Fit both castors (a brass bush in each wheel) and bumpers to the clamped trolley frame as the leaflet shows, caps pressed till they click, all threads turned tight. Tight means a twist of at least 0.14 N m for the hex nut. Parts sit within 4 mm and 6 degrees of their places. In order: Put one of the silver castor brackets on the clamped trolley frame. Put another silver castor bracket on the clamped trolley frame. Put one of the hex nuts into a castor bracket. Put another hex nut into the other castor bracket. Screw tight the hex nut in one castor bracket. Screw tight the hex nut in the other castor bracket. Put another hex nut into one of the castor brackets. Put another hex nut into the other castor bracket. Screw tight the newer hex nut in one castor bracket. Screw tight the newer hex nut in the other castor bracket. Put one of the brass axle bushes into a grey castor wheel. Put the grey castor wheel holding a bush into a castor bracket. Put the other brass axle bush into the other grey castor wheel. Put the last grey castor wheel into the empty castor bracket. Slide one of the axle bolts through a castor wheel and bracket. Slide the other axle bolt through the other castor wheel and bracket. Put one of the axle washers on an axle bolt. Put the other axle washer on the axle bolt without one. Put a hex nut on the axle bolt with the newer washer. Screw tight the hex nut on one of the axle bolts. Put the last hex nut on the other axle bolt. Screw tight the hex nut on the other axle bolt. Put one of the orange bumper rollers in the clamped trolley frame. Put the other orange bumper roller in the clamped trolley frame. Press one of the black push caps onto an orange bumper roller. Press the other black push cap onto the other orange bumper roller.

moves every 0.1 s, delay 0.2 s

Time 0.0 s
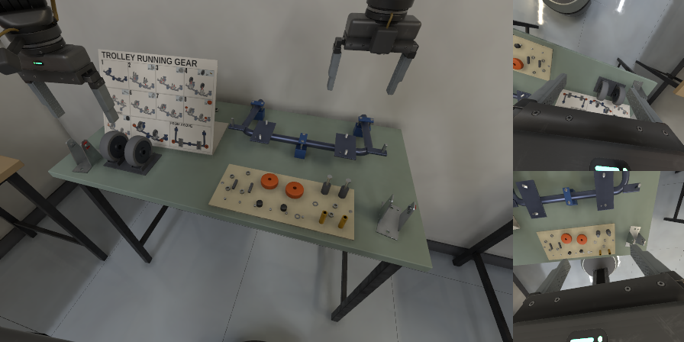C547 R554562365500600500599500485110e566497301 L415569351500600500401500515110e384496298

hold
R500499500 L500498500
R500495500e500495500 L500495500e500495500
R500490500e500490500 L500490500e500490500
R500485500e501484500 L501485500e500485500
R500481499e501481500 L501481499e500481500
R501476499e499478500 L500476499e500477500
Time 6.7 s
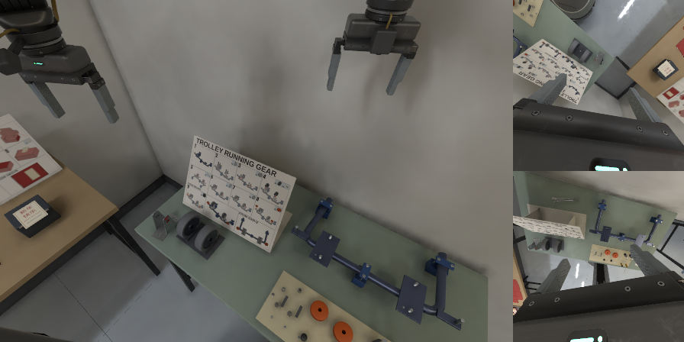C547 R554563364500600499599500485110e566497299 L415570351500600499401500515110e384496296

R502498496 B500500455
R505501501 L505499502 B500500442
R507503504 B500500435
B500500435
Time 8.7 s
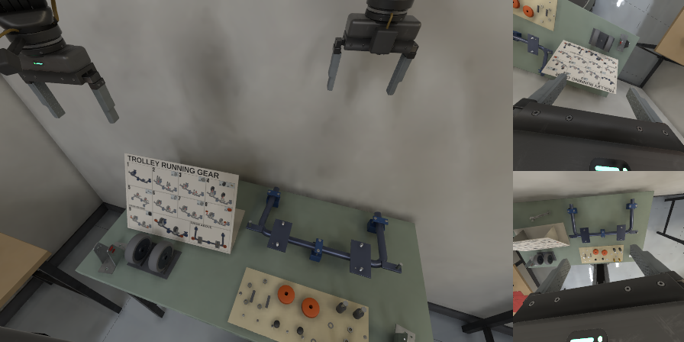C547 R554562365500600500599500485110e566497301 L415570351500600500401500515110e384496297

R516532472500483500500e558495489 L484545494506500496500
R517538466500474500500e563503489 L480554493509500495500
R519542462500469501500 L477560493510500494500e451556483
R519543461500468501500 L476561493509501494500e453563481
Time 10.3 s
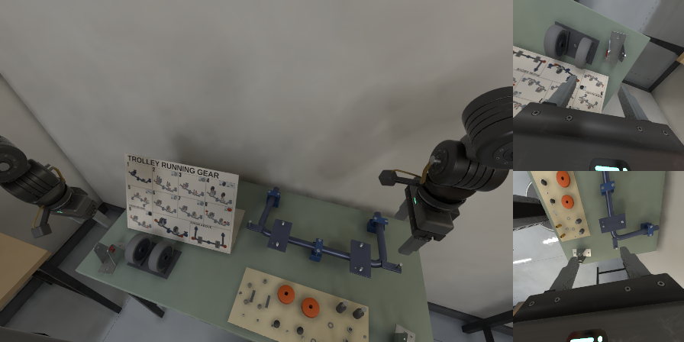C547 R583625310500600500518500598076e631526287 L381658339507599510402505518076e352556287

R521546462500468500500e526544482 L487554493493500505500
R520545462500468500500e526548477 L492542495
R519545462500468500500 L497522498499500501500
R520546462500468500500e523548469 L499508499e503503503
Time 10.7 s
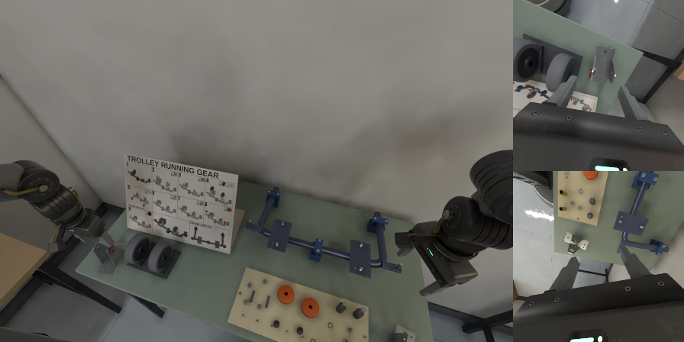C547 R591643296500600500474500597076e642544280 L375679336500600500402500517076e358565296

R520547463500468500500e520546465 L501500500e500502500
R519548465501468500500
R518549467501468500500
R516549470501470500500
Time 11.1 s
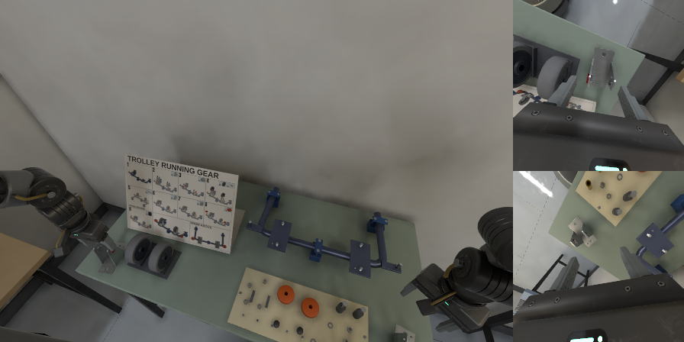C547 R599662282500600500436500577076e650562267 L375681336500600500402500517076e358567297

R512543478500479500500e506529473
R507535486500488500500e502525482
R503520495
hold
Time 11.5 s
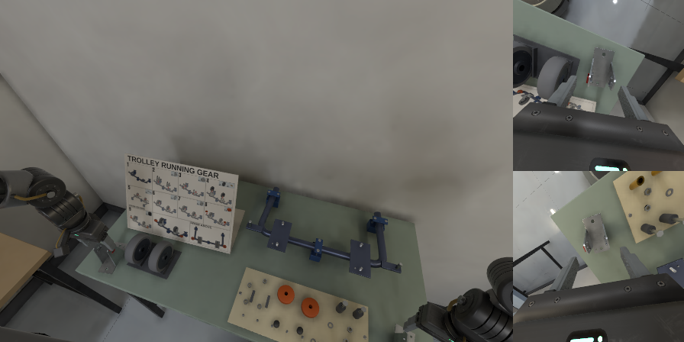C547 R604679272500600499416500554076e653574257 L375681336500600500402500517076e359567297

hold
R499499500
hold
hold
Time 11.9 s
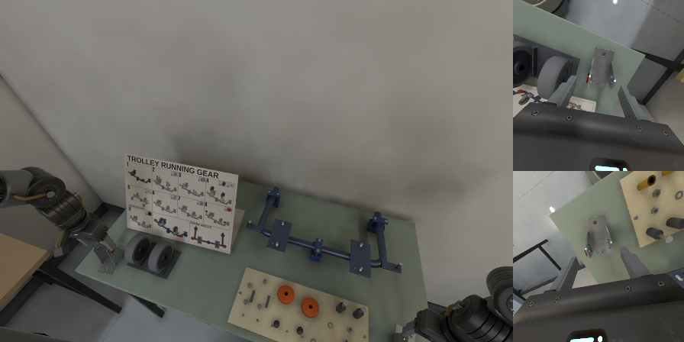C547 R604681272500600500415500553076e653575256 L375681336500600500402500517076e359567297

R499505499500498500500 L499505501500499500500
R498511498500496500500 L498510503500497500500
R498515499 L498515503
R499517499 L498517502
R500517500 L499518500
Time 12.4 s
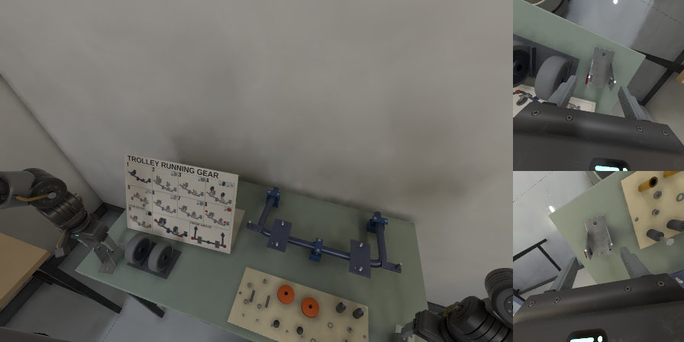C547 R603683271500600500414500551076e652577257 L374683337500600500401500515076e360569298

R500517499 L500517500
R500514500 L500514500
R500511500 L500511500
L500506500
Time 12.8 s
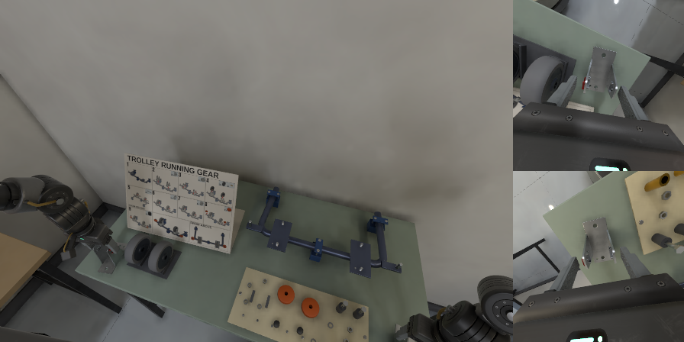C547 R603690271500600500414500550076e651581257 L374690337500600500401500515076e362573300

R500502500
hold
R500500499501500500460 L500499500500500500460
R500500499501500500460 L500499500500500500460
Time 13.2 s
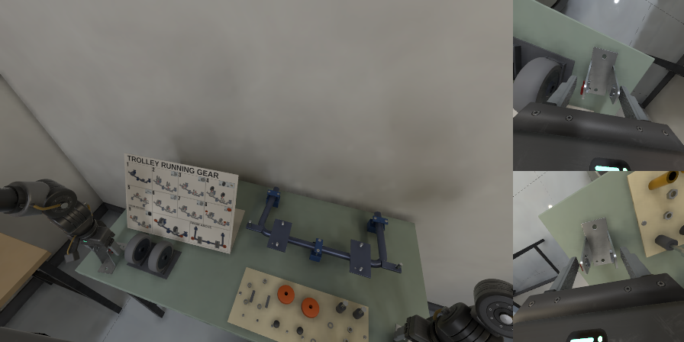C547 R603692271500600500414500550076e650582257 L374692337500600500401500515076e363574300

R500500500500500500460 L500500500500500500460
R500500500500500500460
R500500500500500500490
R500500500500500500490
